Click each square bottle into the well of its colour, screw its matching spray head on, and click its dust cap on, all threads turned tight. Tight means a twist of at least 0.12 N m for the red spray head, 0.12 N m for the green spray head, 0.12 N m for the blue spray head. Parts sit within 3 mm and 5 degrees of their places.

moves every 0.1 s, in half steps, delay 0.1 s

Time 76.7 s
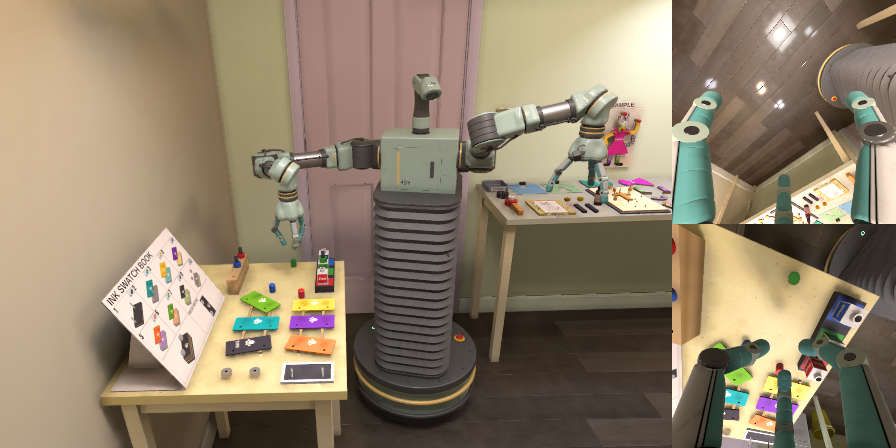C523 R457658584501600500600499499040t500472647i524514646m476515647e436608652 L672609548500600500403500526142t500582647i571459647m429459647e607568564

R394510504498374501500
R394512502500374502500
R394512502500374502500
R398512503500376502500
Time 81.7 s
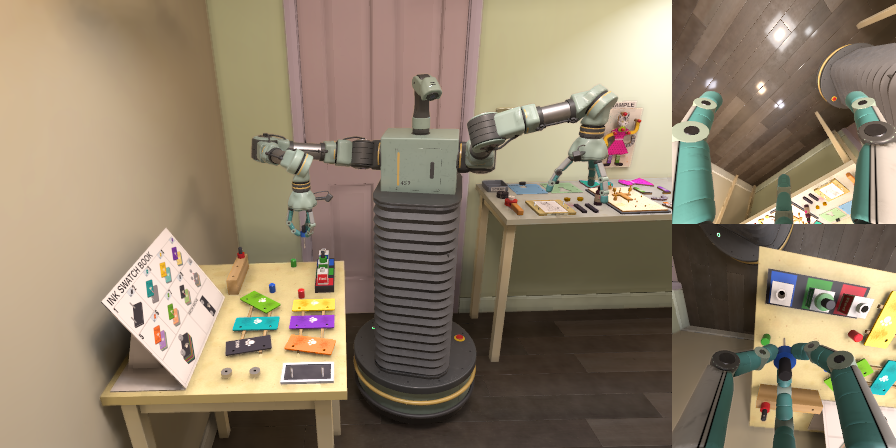C523 R476656599500600500481500402019t500484645i515509646m484510645e436596656 L672609548500600500403500526142t500582647i571459647m429459647e607568564

R564502514500428500500
R545500511500450500500e509472473
R533500508500462498500e514452479
Re511454488
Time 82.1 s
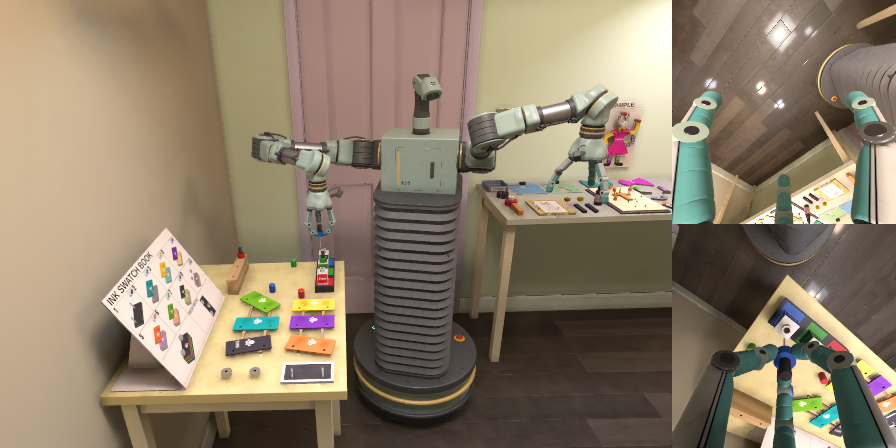C523 R486657601499600500519500402019t500484645i515509646m484510645e438592651 L672609548500600500403500526142t500582647i571459647m429459647e607568564

R509498504
R503496503500498500500
hold
hold
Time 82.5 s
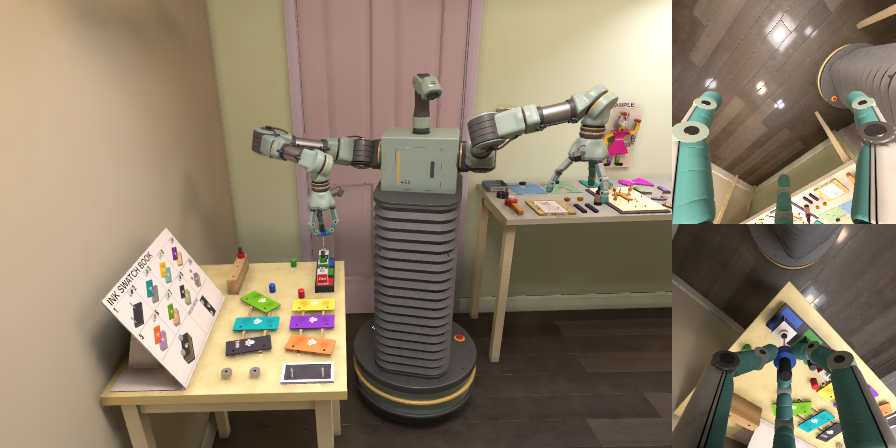C523 R487657601500600500523500403019t500484645i515509646m484510645e438588651 L672609548500600500403500526142t500582647i571459647m429459647e607568564

R500508502
R500522502
R501544502
R501558502
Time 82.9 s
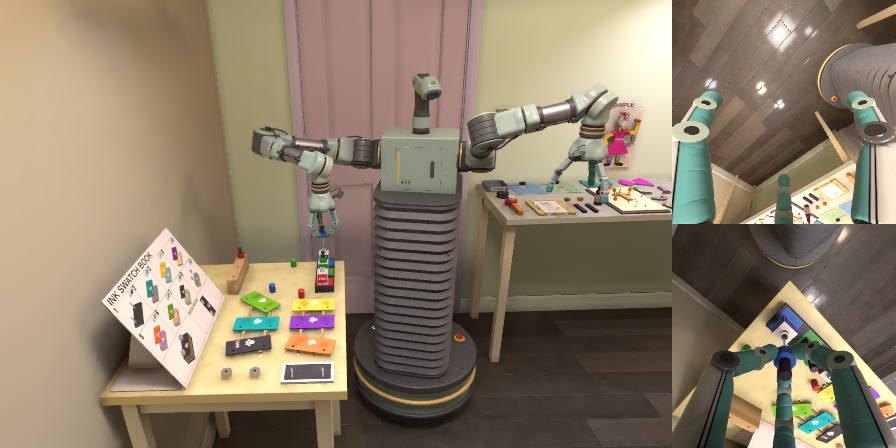C523 R487660601500600500523500403019t500484645i515509646m484510645e438590650 L672609548500600500403500526142t500582647i571459647m429459647e607568564

R501560502
R500552502t500517491i476488485
R501540502
R501530502
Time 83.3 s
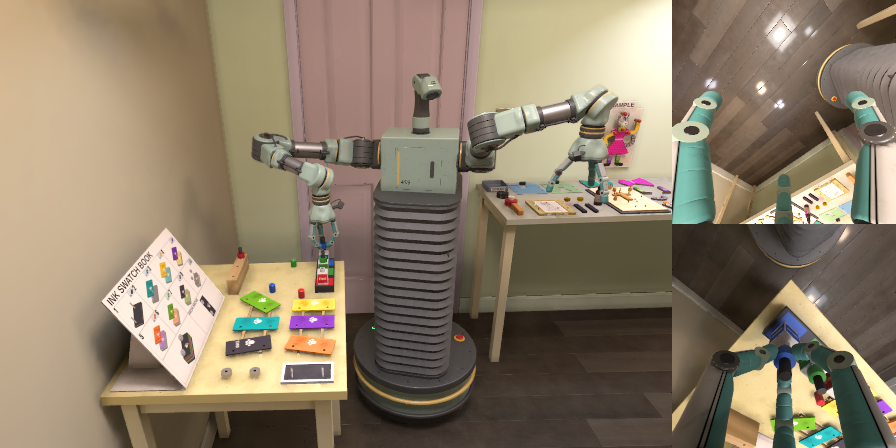C523 R486670601500600500523500403019t500484645i515509646m484509645e438595649 L672609548500600500403500526142t500582647i571459647m429459647e607568564

R501518502
R502510500500508500500
R502504500500548500500
R502502500500594500500
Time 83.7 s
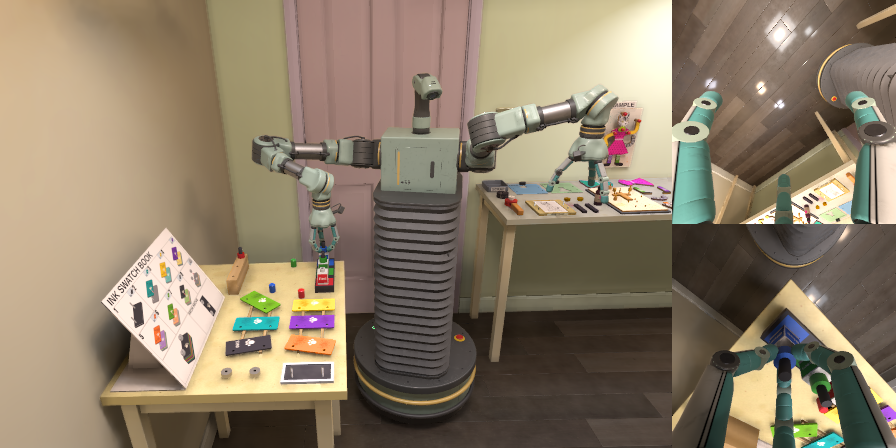C523 R487672601500600500516500401019t500484645i515509645m484509645e438596648 L672609548500600500403500526142t500582647i571459647m429459647e607568564

R502502500500628500500
R502502500500642500500
R502502500500646500500
R500502500500646500500e498516500
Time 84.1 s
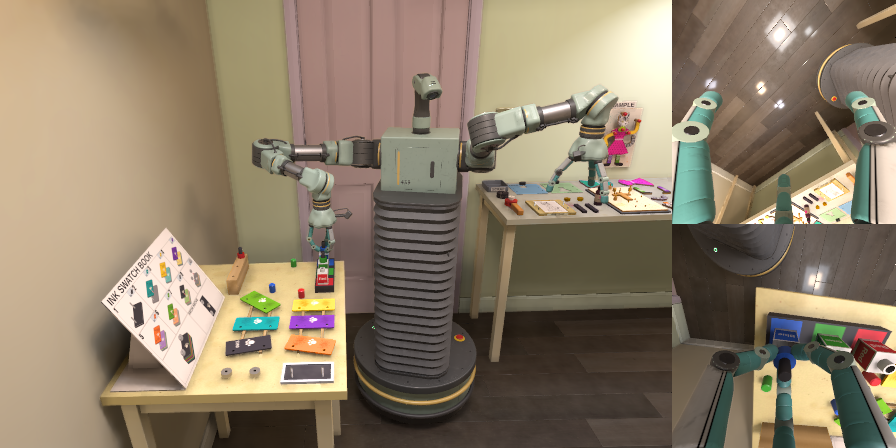C523 R487672601500600500442500419019t500484645i515509645m484509645e437600648 L672609548500600500403500526142t500582647i571459647m429459647e607568564

R500502500500648500500
R500502500500648500500
R500502500500648500500
R500502500500646500500i477486485
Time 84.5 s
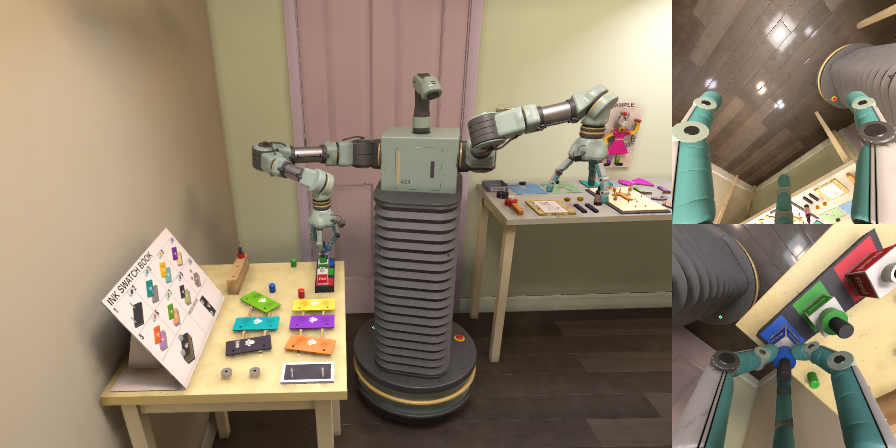C523 R487673600500600500400500492019t500484645i515509645m484509645e437603649 L672609548500600500403500526142t500582647i571459647m429459647e607568564

R500502500500646500500
R500502500500646500500
R500502500500648500500
R498502500500648500500e500514500
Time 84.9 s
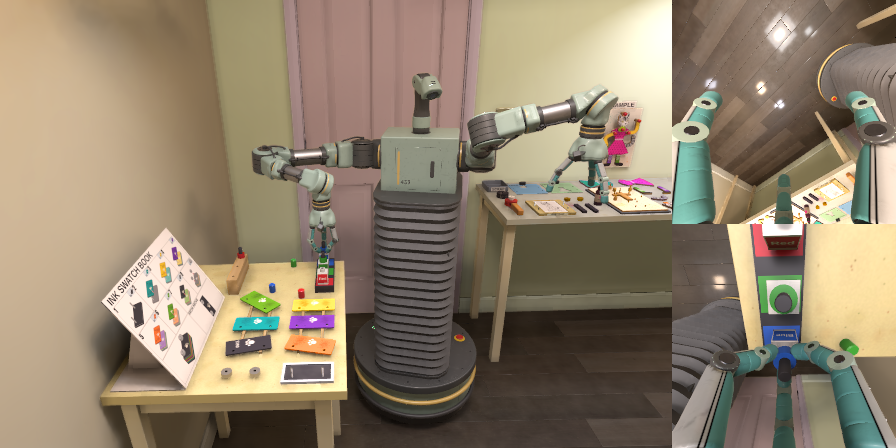C523 R487673600500600500428500570019t500484645i515509645m484510645e436606649 L672609548500600500403500526142t500582647i571459647m429459647e607568564

R498502501500648500500
R498502501500646500500
R500502502500646500500
R500502502500646500500
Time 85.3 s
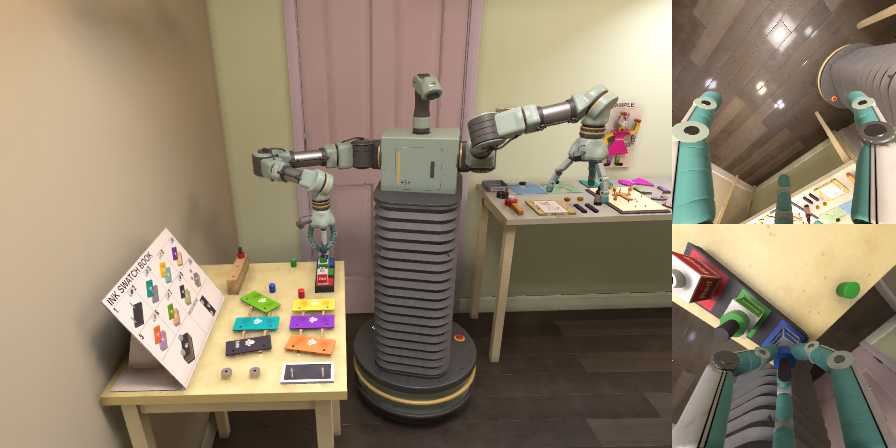C523 R486673600500600499506501600019t500484645i515509645m484510645e436609650 L672609548500600500403500526142t500582647i571459647m429459647e607568564

R500502502500648500500
R500502502500648500500
R500502502500646500500
R500502502500646500500
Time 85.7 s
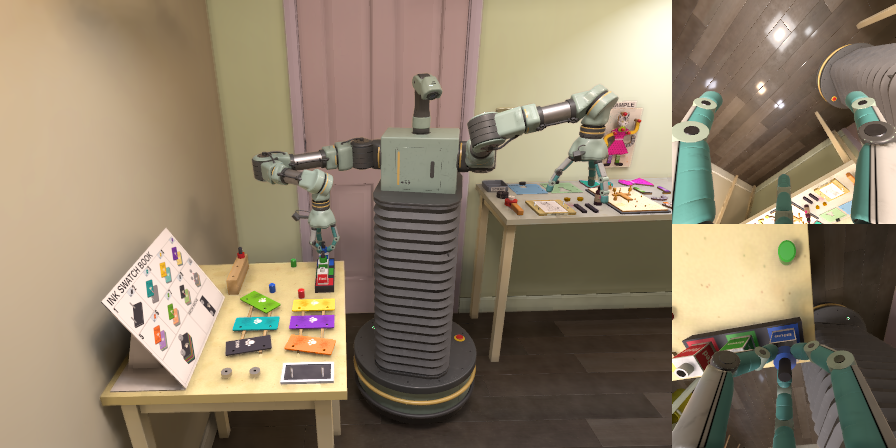C523 R486673600500600500580500560019t500484645i515509645m484510645e436613650 L672609548500600500403500526142t500582647i571459647m429459647e607568564

R501502502500646500500e500518500
R501502502500648500500
R501502502500648500500
R501502502500646500500
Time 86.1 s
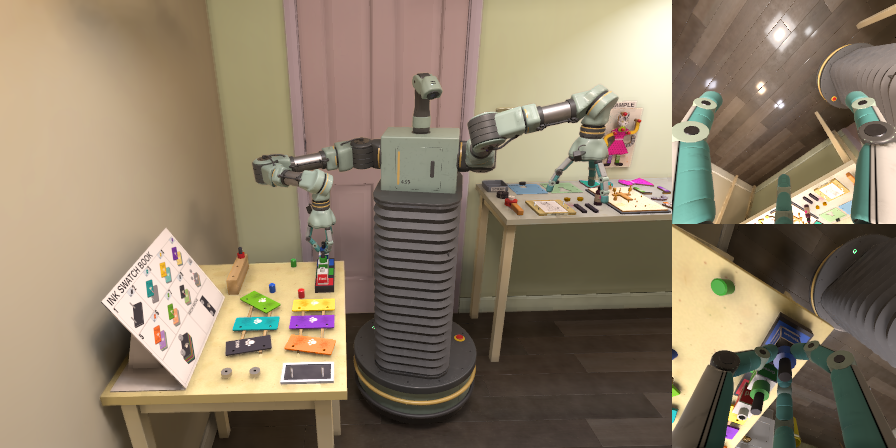C523 R486673601500600500598500478019t500484645i515508646m484510645e437616650 L672609548500600500403500526142t500582647i571459647m429459647e607568564

R501502502500646500500i476488485m522486486
R501502502500642500500
R501502502500618500500
R502502500500588500500
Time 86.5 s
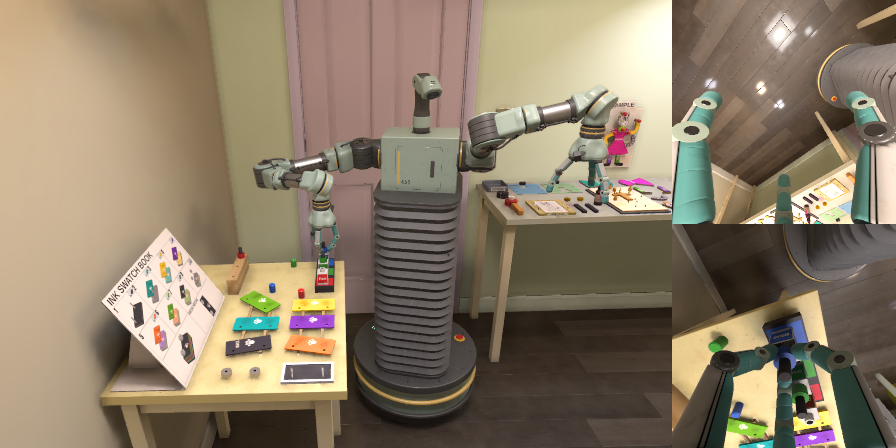C523 R487673601500600500551500414019t500484645i515509645m484510645e437620650 L672609548500600500403500526142t500582647i571459647m429459647e607568564

R502502500500566500500e509554496
R502502500500556500500e518582492
R502502500500554500500e525600492
R501502502500544500500e522578493
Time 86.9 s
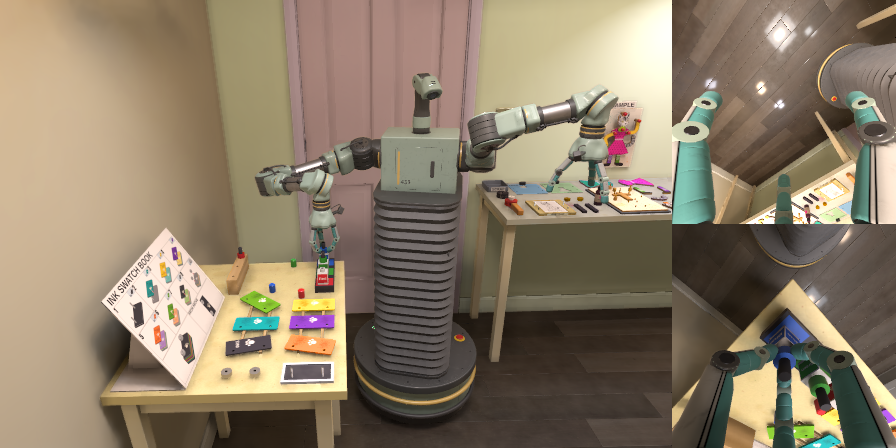C523 R487673601500600500518500402019t500484646i515509645m484509645e439631649 L672609548500600500403500526142t500582647i571459647m429459647e607568564

R501502502500528500500
hold
hold
hold
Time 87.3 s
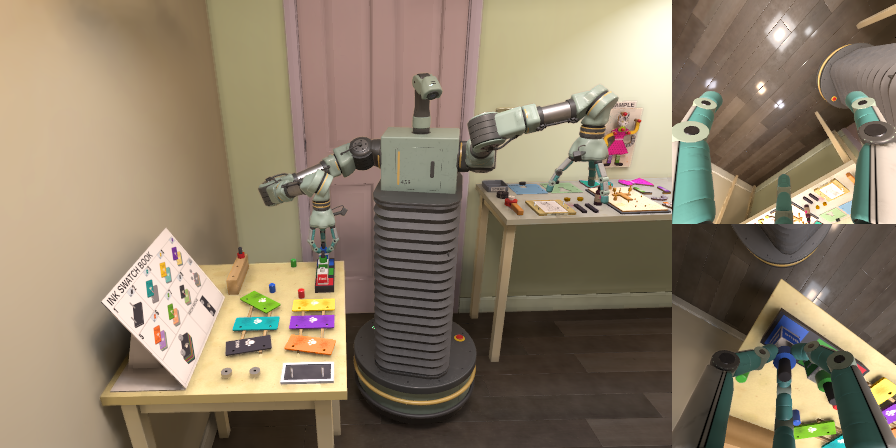C523 R487673601500600500505500400019t500484646i515509645m484509645e441636649 L672609548500600500403500526142t500582647i571459647m429459647e607568564

R500500502t500513494i483491490m517490491
R500496502t500504499i495497498m505497498
R500492502t500499500i501500500m499500500
R500488502500492500500t500498500i501501500m498501500
R500488500500452500500t500497500i502502500m497501500
R502490500500404500500t500497499
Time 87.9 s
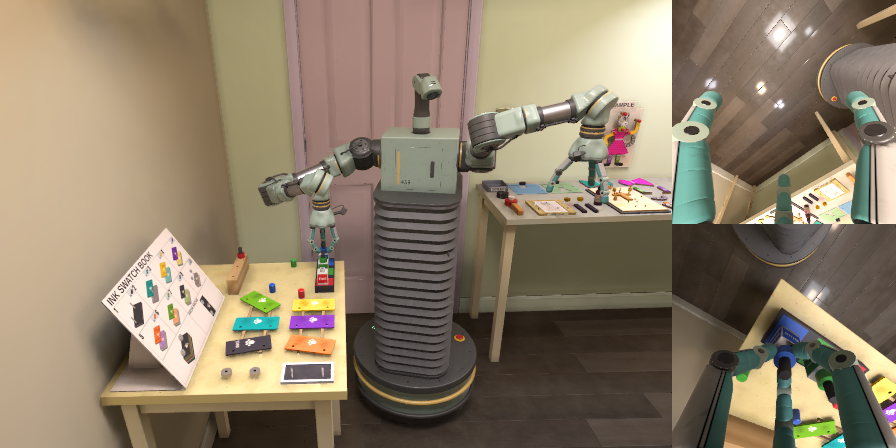C523 R487672601500600500508500400024t500481646i518510646m482511646e441635649 L672609548500600500403500526142t500582647i571459647m429459647e607568564

R502494500500370500500i501501499
R502496500500356500500m501500500
R502496500500352500500t500498500i502501500m500501500
R500496500500352500500t500498501m499501500
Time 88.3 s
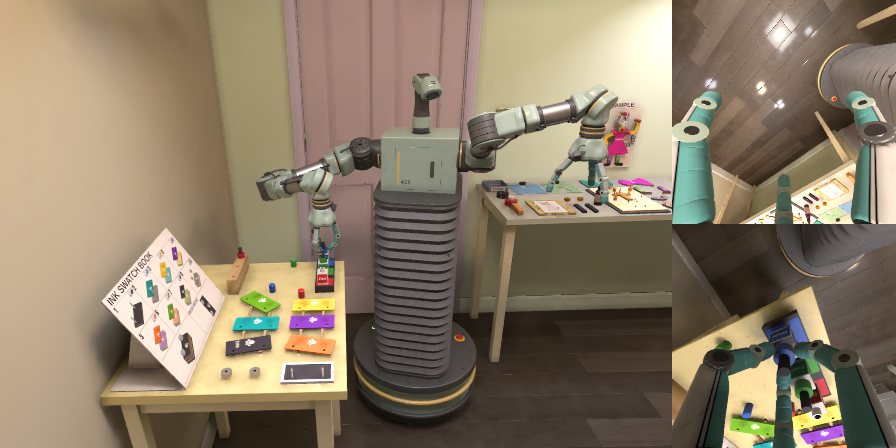C523 R487672601500600500573500432028t500479645i519511645m481511646e439628649 L672609548500600500403500526142t500582647i571459647m429459647e607568564

R500498500500352500500t500498501i502501501
R501498502500352500500t500498501m498501501
R501498502500352500500
R501496502500352500500
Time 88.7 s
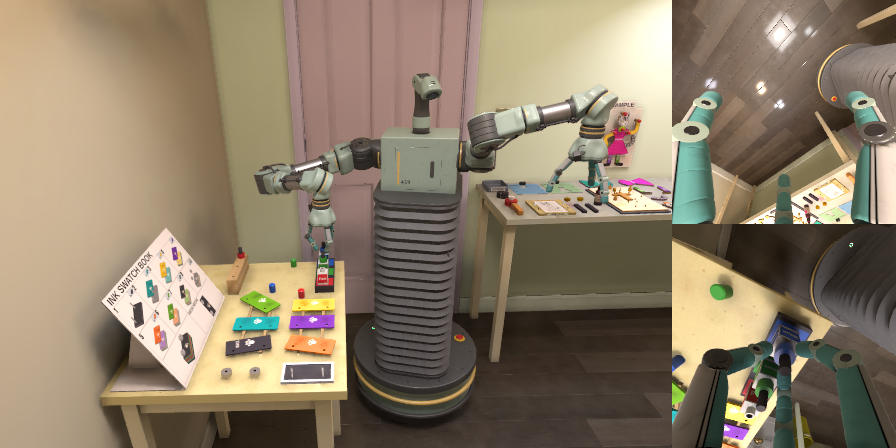C523 R486672600499600500599501513032t500476646i520512646m479512646e438623649 L672609548500600500403500526142t500582647i571459647m429459647e607568564

R502498500500352500500
R501498502500352500500
R501498502500352500500
R501496502500352500500
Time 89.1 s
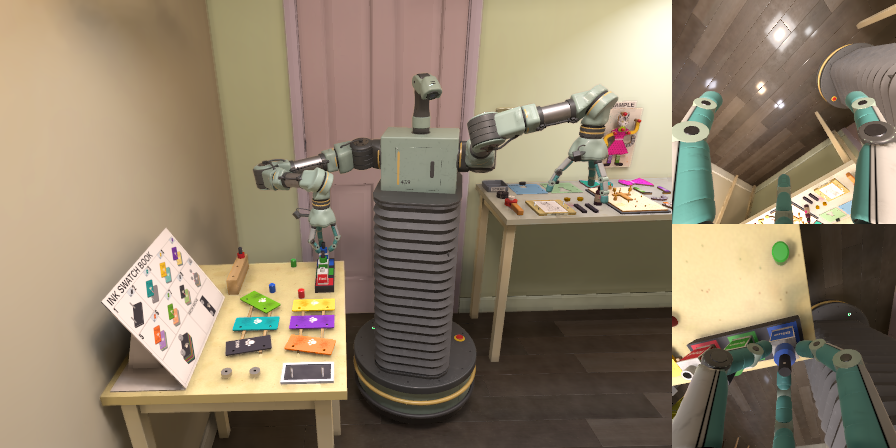C523 R486672600500600500553500585033t500476647i521512646m479512647e437618650 L672609548500600500403500526142t500582647i571459647m429459647e607568564

R502496500500352500500
R502496500500352500500
R502498500500352500500
R501498502500352500500
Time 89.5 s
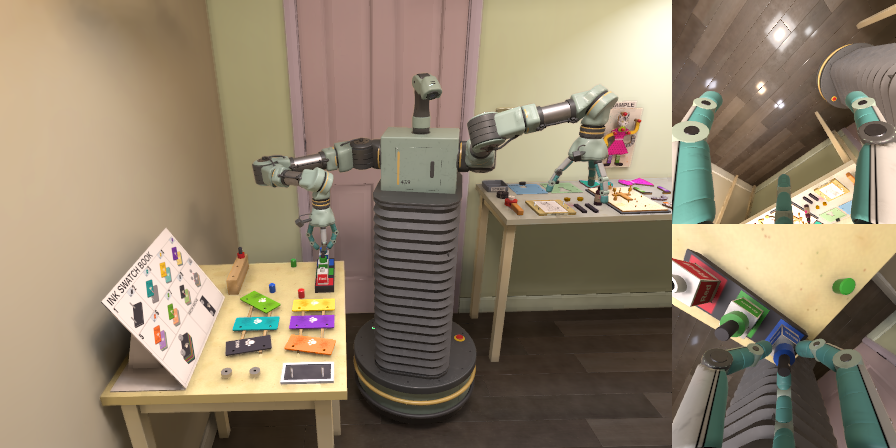C523 R486672600500600500469500595033t500476647i521512646m479512647e437615650 L672609548500600500403500526142t500582647i571459647m429459647e607568564

R501498502500352500500
R501498502500352500500
R501496502500352500500
R502496500500350500500
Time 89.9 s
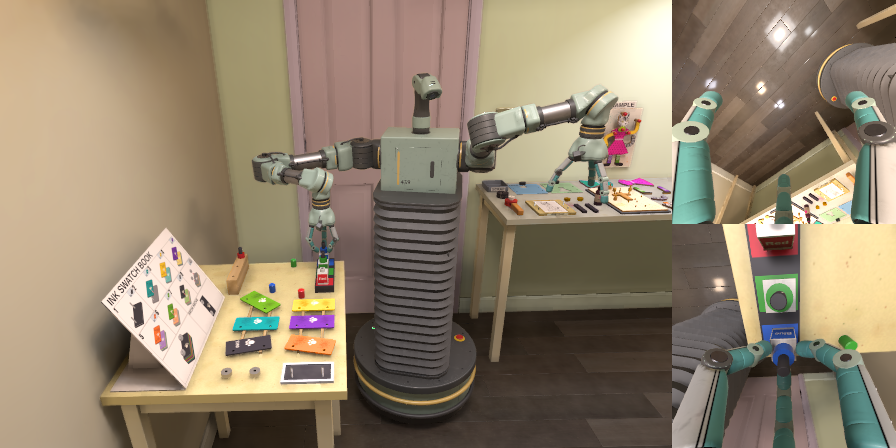C523 R486672600500600500407500536033t500476647i521512646m479512647e436611650 L672609548500600500403500526142t500582647i571459647m429459647e607568564

R502496500500350500500
R502498500500352500500
R501498502500352500500
R501498502500360500500
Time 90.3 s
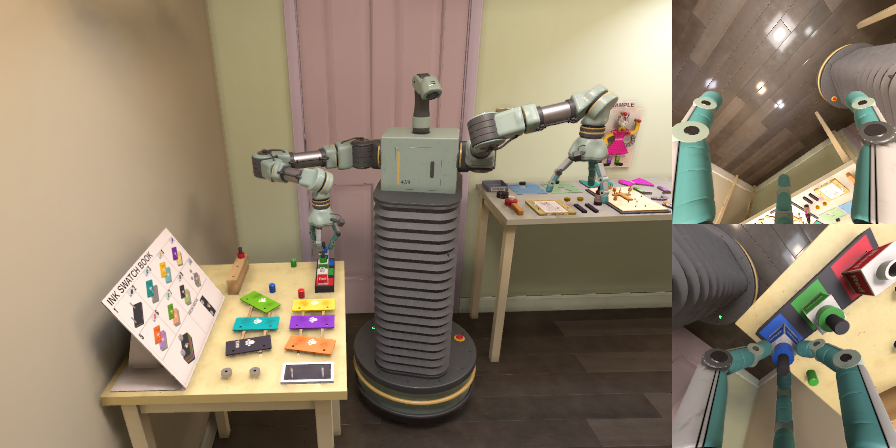C523 R486672600500600500413500451033t500476647i521512646m479512647e436608650 L672609548500600500403500526142t500582647i571459647m429459647e607568564

R501498502500400500500
R502496500500448500500
R502496500500482500500
hold
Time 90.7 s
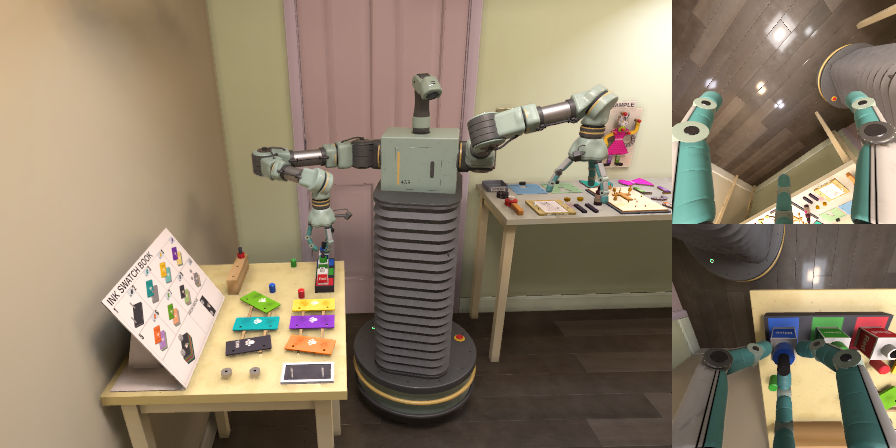C523 R486672600500600500451500413033t500476647i521512646m479512647e436607649 L672609548500600500403500526142t500582647i571459647m429459647e607568564

R501498502
Rt500504500i497498500m504498500
R501500502t500505500i496498500m505497500
Rt500505500i496497500
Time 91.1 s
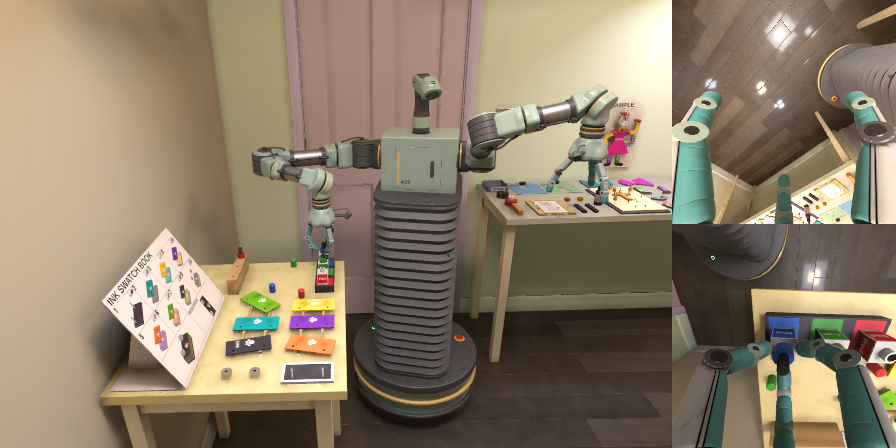C523 R486672600500600500452500412029t500478647i520512646m480512647e436607649 L672609548500600500403500526142t500582647i571459647m429459647e607568564

R501502502t500505500i496497500m505497500
R502504500t500499500i496497500m505497500
R502506500t500504498i496497498m505497497
R502506500500508500500t500512494i486492492m514492491
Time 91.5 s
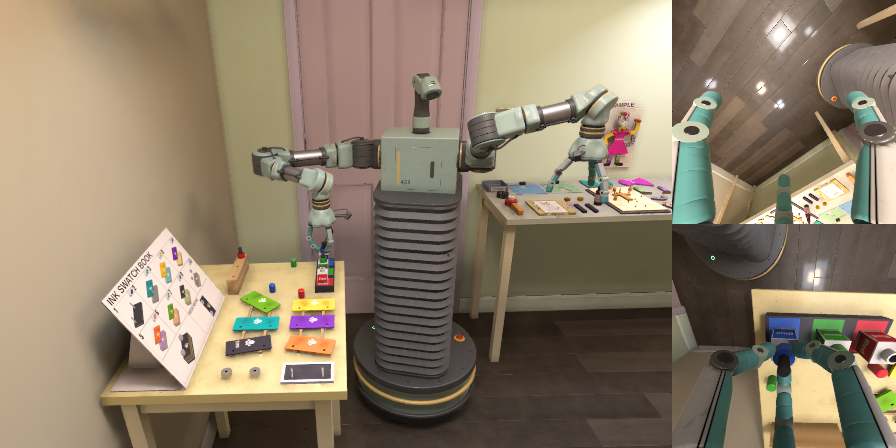C523 R487672600500600500452500413023t500480647i517509647m484509648e436607649 L672609548500600500403500526142t500582647i571459647m429459647e607568564

R501504502500550500500t500520490i478488486m522487485
R501500502500596500500t500521489i476487484m524486484
R501500502500632500500t500520490i477487485
R501500502500646500500t500519490
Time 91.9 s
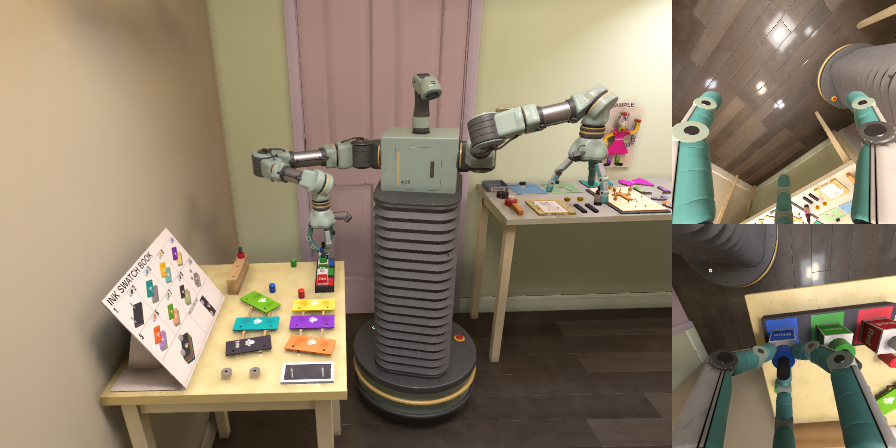C523 R487673600500600500425500434019t500482646i515508646m485509646e436609650 L672609548500600500403500526142t500582647i571459647m429459647e607568564

R500500502500650500500
R501498502500650502500e501514496
R501500502500650502500
R501500502500650500500
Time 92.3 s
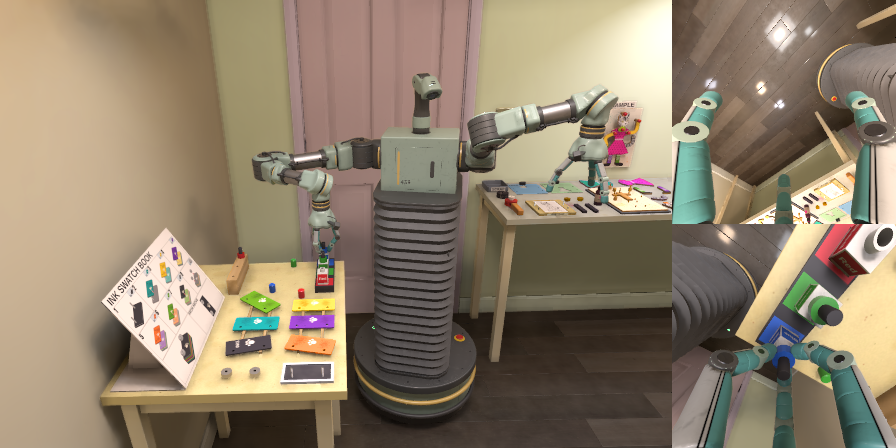C523 R487673601500600500401500515019t500482646i515508646m485509646e436612650 L672609548500600500403500526142t500582647i571459647m429459647e607568564

R501500502500650500500
R501498502500650500500
R501498502500650500500
R501498502500650500500
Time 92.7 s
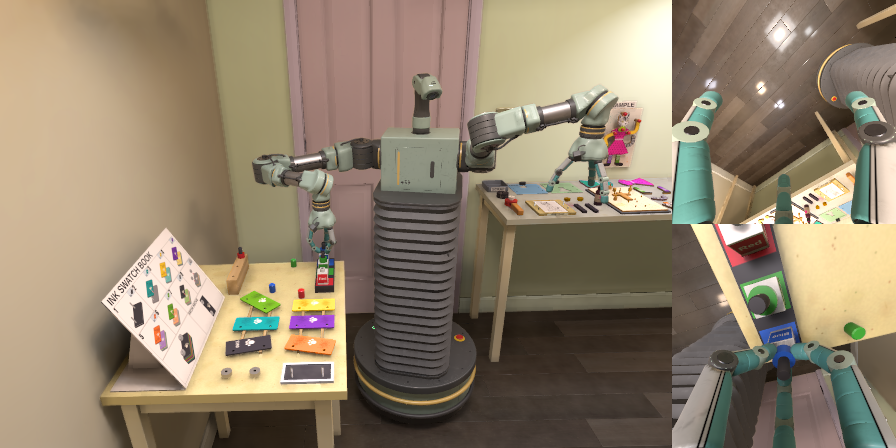C523 R487673601500600500449500586019t500482646i515508646m485509646e437616650 L672609548500600500403500526142t500582647i571459647m429459647e607568564

R501500502500650500500
R501500502500650500500i477488485m522485485
R501498502500650500500
R501498502500650500500
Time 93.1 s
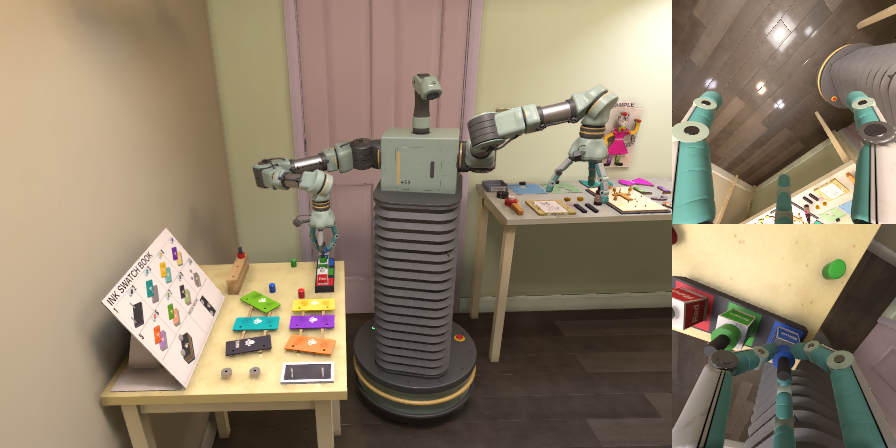C523 R487673601500600500535500594019t500482646i515509645m485509646e437620650 L672609548500600500403500526142t500582647i571459647m429459647e607568564

R502500500500648500500
R502500500502648500500
R502498500502650500500
R502498500500650500500
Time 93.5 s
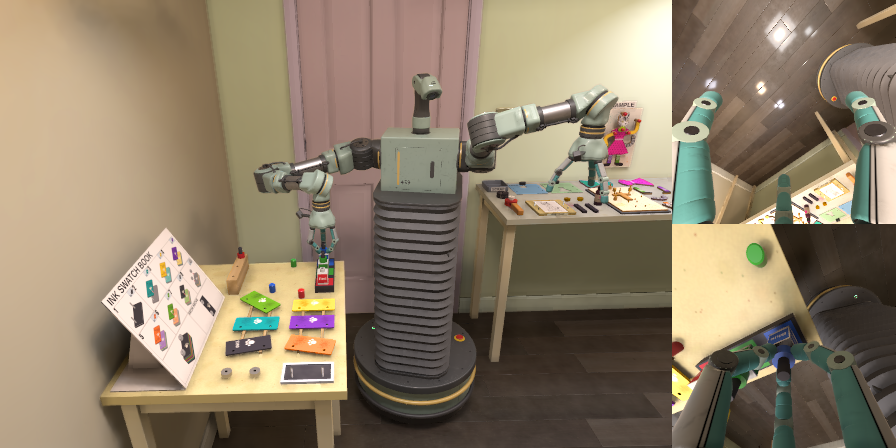C523 R487674601500600500595500532019t500482646i515509645m485509646e438625650 L672609548500600500403500526142t500582647i571459647m429459647e607568564

R502498500500650500500
R502500500500644500500
R501500502500616500500
R503498503500580500500i473492485m518481486
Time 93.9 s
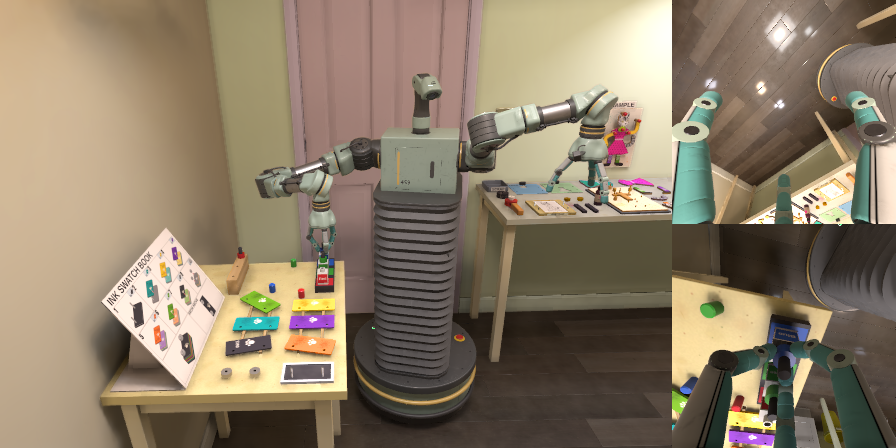C523 R487674600500600500586500449019t500482646i517505645m488513645e439630650 L672609548500600500403500526142t500582647i571459647m429459647e607568564

R502498500500544500500i472496485m516477486
R502498500i472498486m515475486
Ri472499486m514474486
Ri472499486m513473486
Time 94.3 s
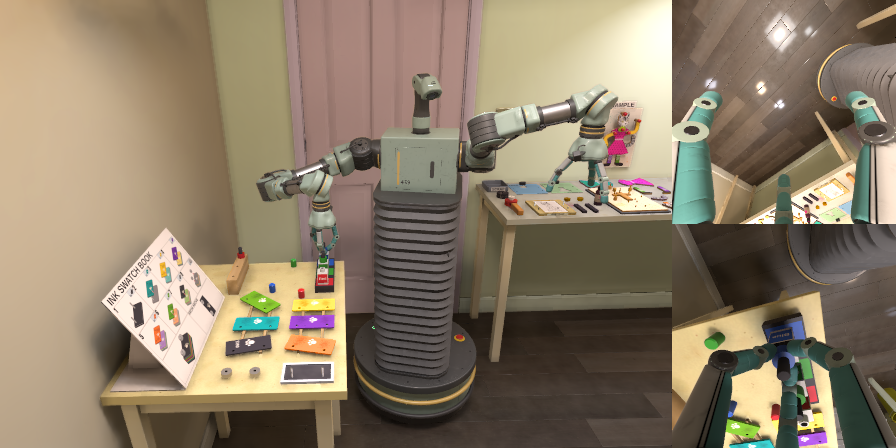C523 R487674600500600500570500428019t500482646i517503645m490514645e439632650 L672609548500600500403500526142t500582647i571459647m429459647e607568564

hold
R502498500500504500500t501519490i471500486m513472485
R502498500500524500500
R502498500500544500500t501519490i471502485m514472484
R501498502500540500500
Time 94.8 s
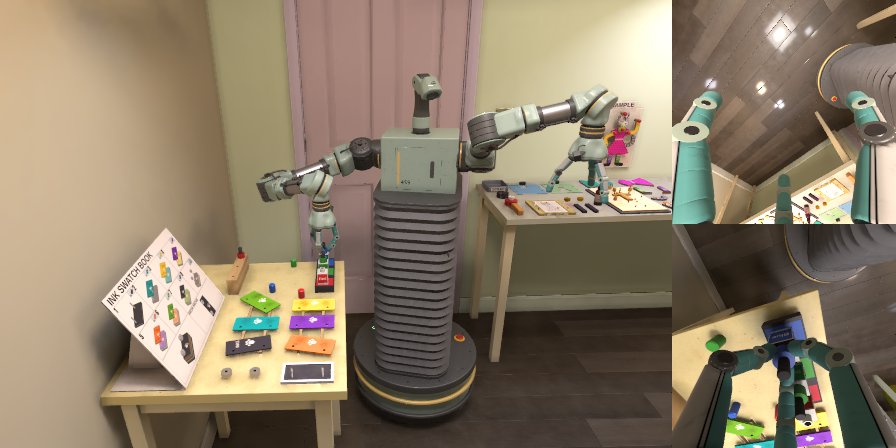C523 R487674600500600500562500421019t500482646i517504645m488511645e440632649 L672609548500600500403500526142t500582647i571459647m429459647e607568564

R502498500500526500500t501519490i470503485m514473484
R502498500
Rt501519490i471504486m514471484
hold
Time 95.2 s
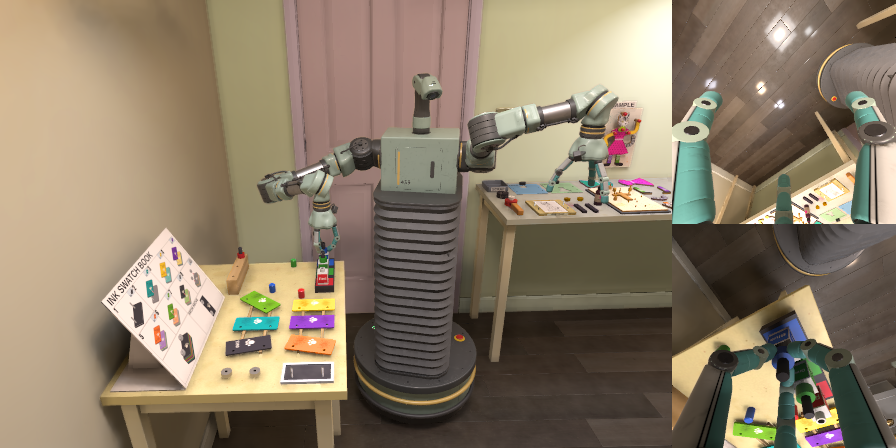C523 R487674601500600500553500415018t500482646i515504645m487512646e440633649 L672609548500600500403500526142t500582647i571459647m429459647e607568564

Rt501515493i478501490m514478488
Rt500505498i493500498m505493497
R500500500t500499500i501500500m499500500
R500500500t500498500i502501500m498501500
R500496500t500497500i502503500m496501500
R500478500t500496500i502503500m495501501
R500454502500494500500t500492500i506508500m490501500
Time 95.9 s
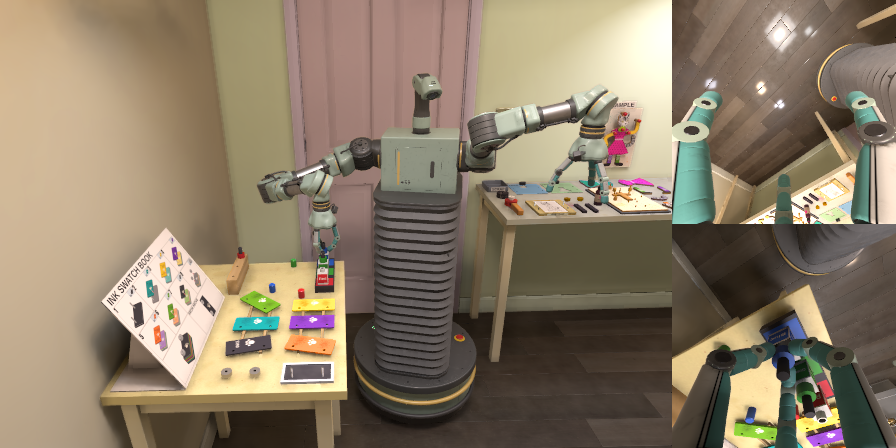C523 R487673600500600500552500415025t500479646i519505645m485514646e440633649 L672609548500600500403500526142t500582647i571459647m429459647e607568564

R487426503500470500500i506509501m492501501
R470412503500438500500i504507501m494500500
R439426503500410500500t500499501
R412450504500392500500
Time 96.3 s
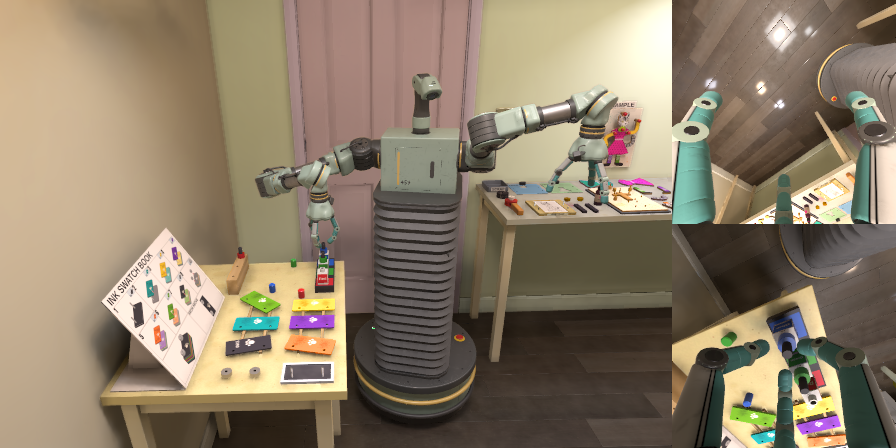C523 R483662600500600500570500428040t500472646i524513646m477515646e437622650 L672609548500600500403500526142t500582647i571459647m429459647e607568564

R393476506500384500500
R387490504498380500500
R387500504498380500500
R388506502498382501500
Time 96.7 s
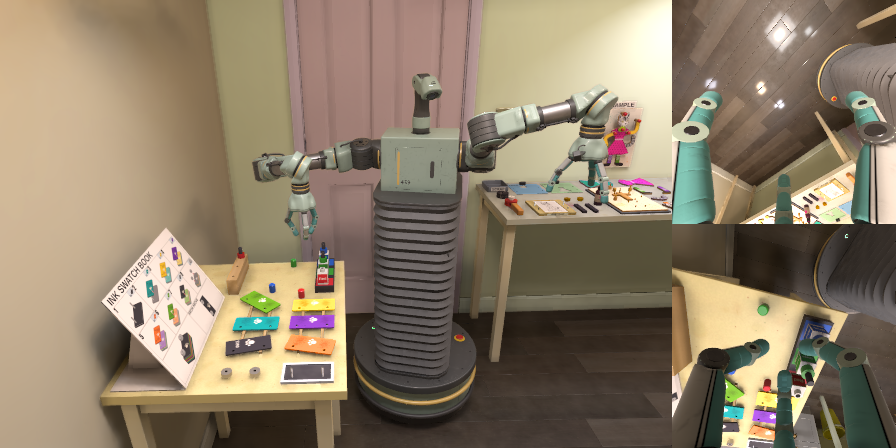C523 R466658601501600500599499488040t500472647i524514646m476515646e434614663 L672609548500600500403500526142t500582647i571459647m429459647e607568564

R390510503500382502500
R390512503500382502500
R390512503500382502500
R389512505500382502500
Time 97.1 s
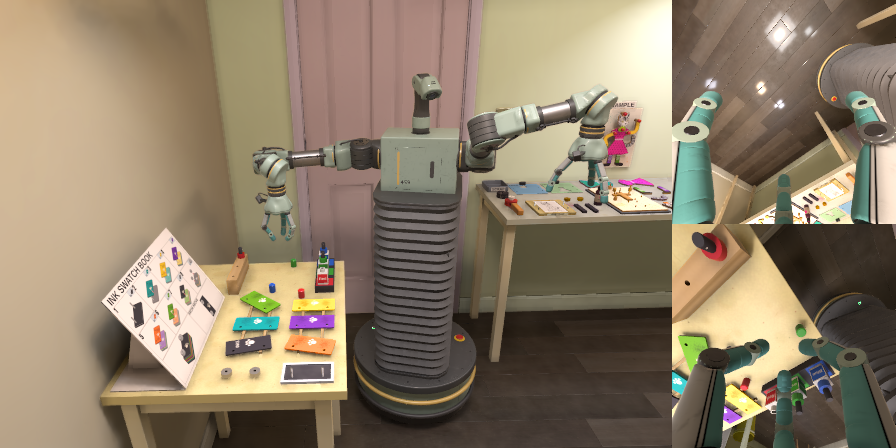C523 R446660601501600500584499554040t500472647i524514646m476515646e434611670 L672609548500600500403500526142t500582647i571459647m429459647e607568564

R390512503498380501500
R392512503498380501500
R394512504500382502500
R408508503500394502500
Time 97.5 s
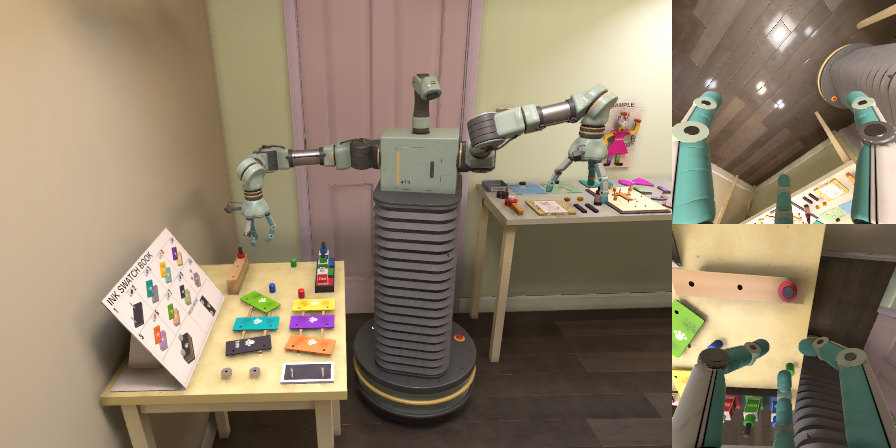C523 R427663601501600500529500596040t500472647i524514646m476515646e434611671 L672609548500600500403500526142t500582647i571459647m429459647e607568564

R425504503500410502500
R454500503500440502500
R479496501500468502500
hold
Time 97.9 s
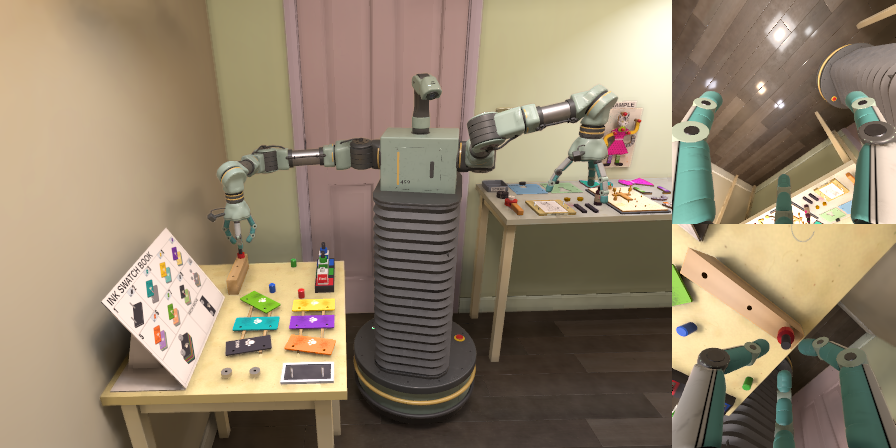C523 R414664602500600500481500598040t500472647i524514646m476515646e434610670 L672609548500600500403500526142t500582647i571459647m429459647e607568564

hold
hold
R504516501t500502499i498499500m502498500
R504536501t500505499i496498499m504497499
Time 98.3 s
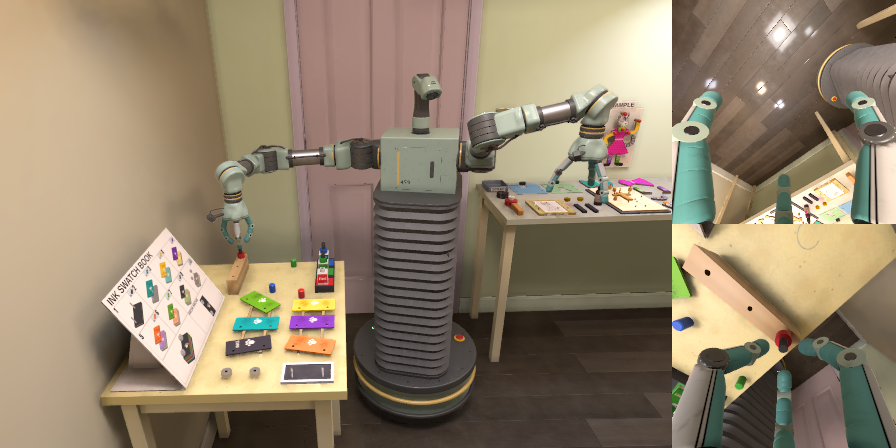C523 R414664602500600500478500598039t500473647i524514646m476514646e434611669 L672609548500600500403500526142t500582647i571459647m429459647e607568564

R504550501t500501500i498499501m501499501
R502548500t500505498i495497498m505497498
R502536500t500499501i501501501m499500501
R502524500
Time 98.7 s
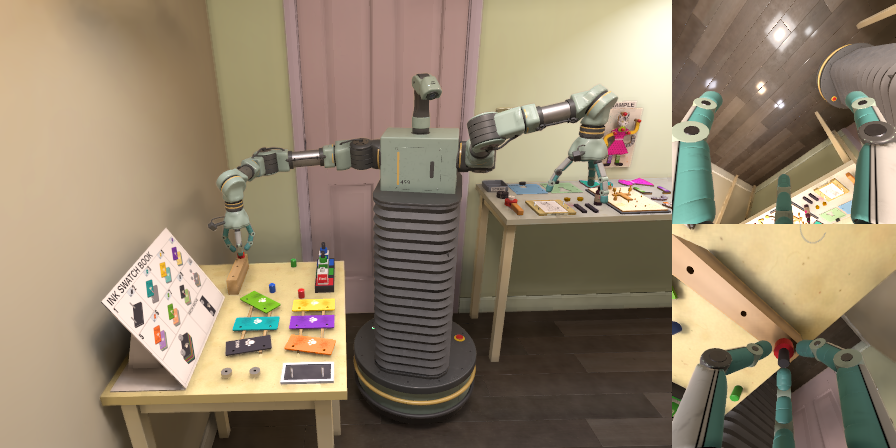C523 R414673602500600500478500598030t500477646i520511646m480512645e434613669 L672609548500600500403500526142t500582647i571459647m429459647e607568564

Rt500497501
hold
R503498503
hold
hold
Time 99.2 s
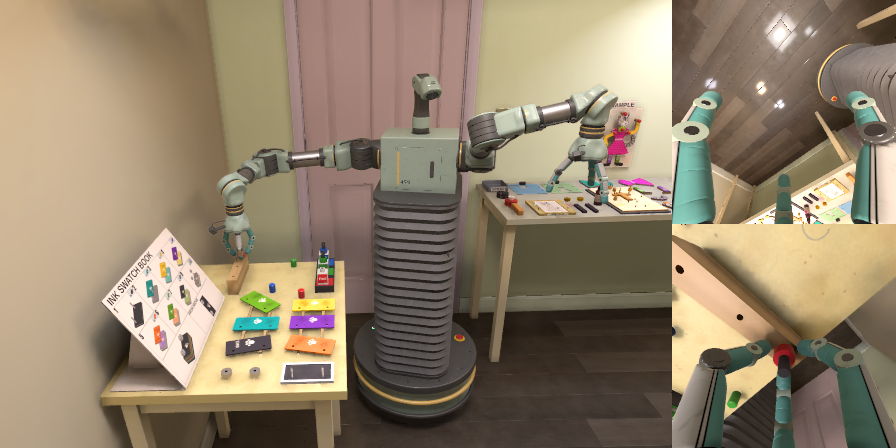C523 R414675601500600500479500598036t500474647i523513647m478512647e434613670 L672609548500600500403500526142t500582647i571459647m429459647e607568564

Rt500504500i496497500m504498500
R501498502t500505500i495497500m505498500
Rt500505500m505497500
Rt500505500i495497500m505497500
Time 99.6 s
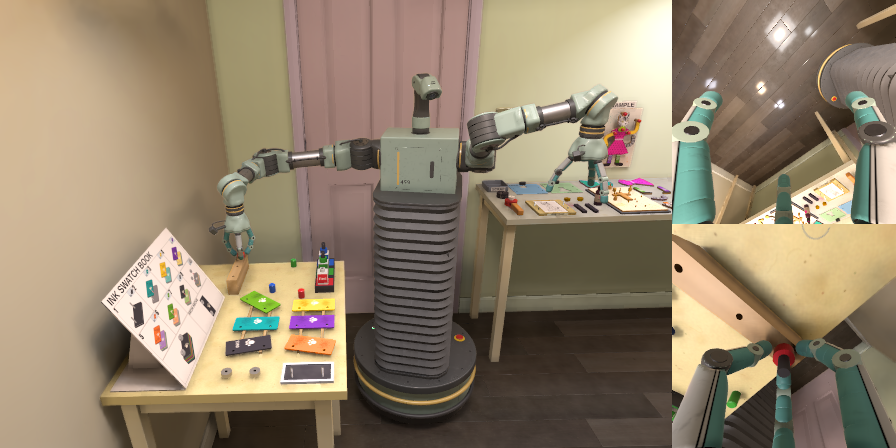C523 R414675602500600500479500598028t500478647i519511647m481511647e434613670 L672609548500600500403500526142t500582647i571459647m429459647e607568564

Rt500505500i495497500m505497500
R504492501t500505500i495497500m505497500
R504472501t500504498i494497497m506496497
R504448501500496500500t500511494i484491490m516491490
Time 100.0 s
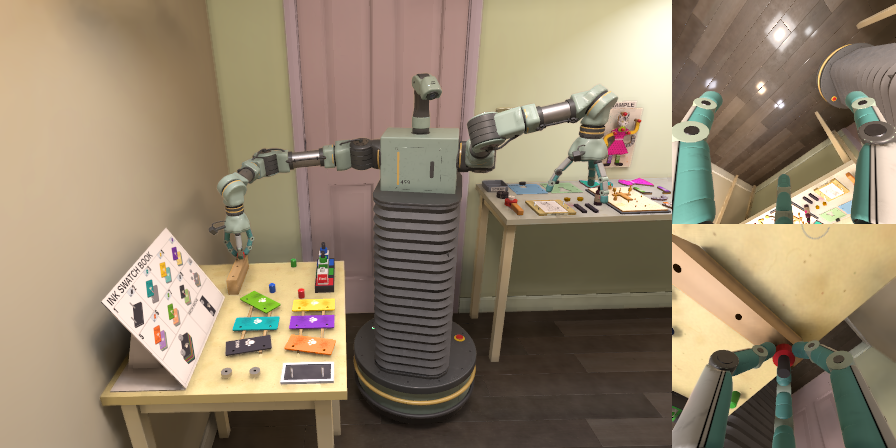C523 R414675602500600500479500598022t500481647i517509648m484510648e434613670 L672609548500600500403500526142t500582647i571459647m429459647e607568564

R502414500500474500500t500518489i476486483m524486483
R506392500500446500500t500520489i475486483m525486482
R525394490500418500500m524486484
R551414480500400500500i476487484
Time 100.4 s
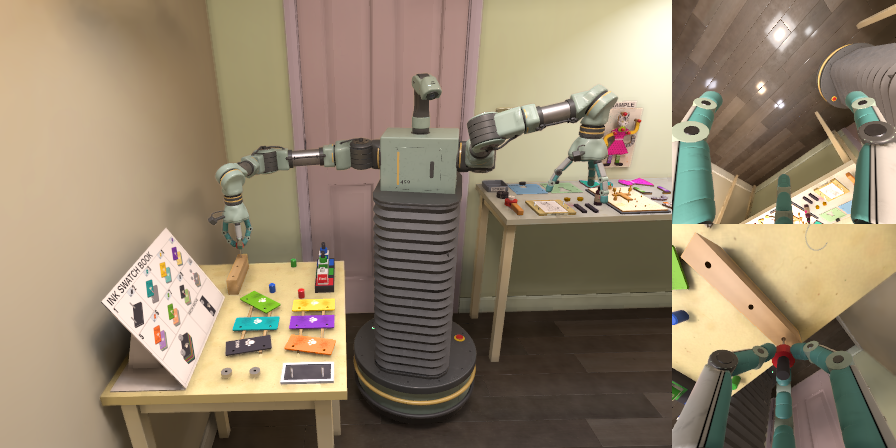C523 R414661601500600500461500592019t500482646i515508646m485508646e434609669 L672609548500600500403500526142t500582647i571459647m429459647e607568564

R581448465500390500500
R603476454500388500500e504484460
R617496447500388500500
R621504446500388500500
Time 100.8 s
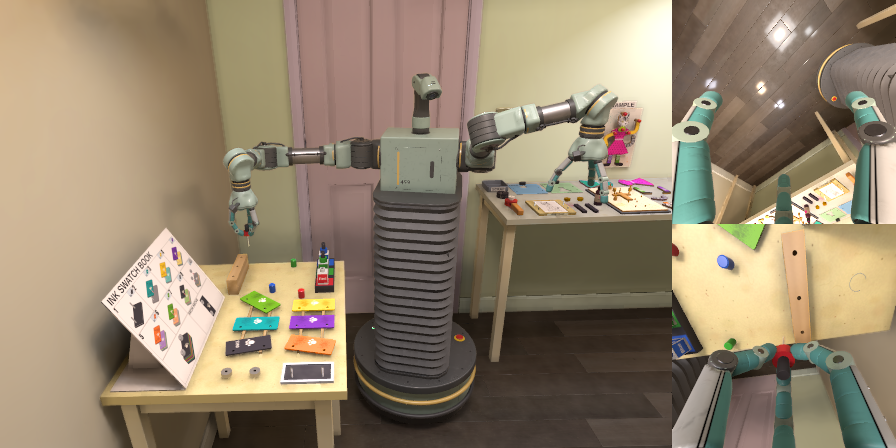C523 R428652595500600500413500550019t500482646i515508646m485508646e434606663 L672609548500600500403500526142t500582647i571459647m429459647e607568564

R621506446500388500500
R621506446500386500500
R621506446500388498500
R621506446500388498500
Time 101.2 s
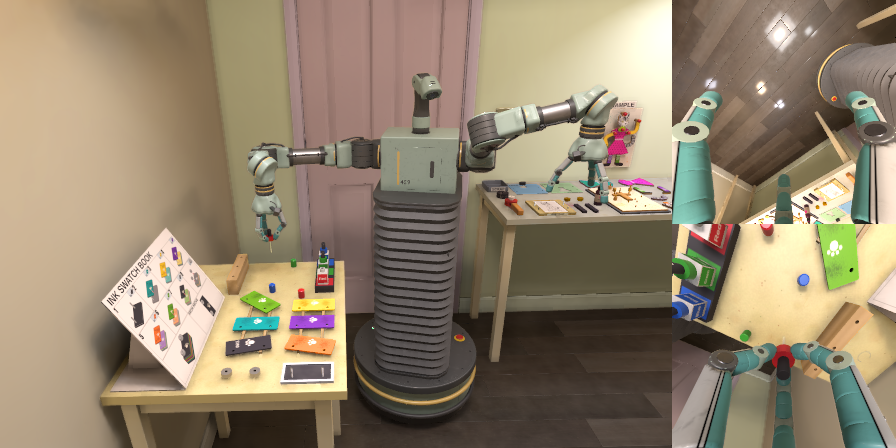C523 R448654585499600500401499485019t500482646i515508646m485508646e436605652 L672609548500600500403500526142t500582647i571459647m429459647e607568564

R621506446500388498500
R621508446500388500500
R621506448500388500500
R616504449498390500500
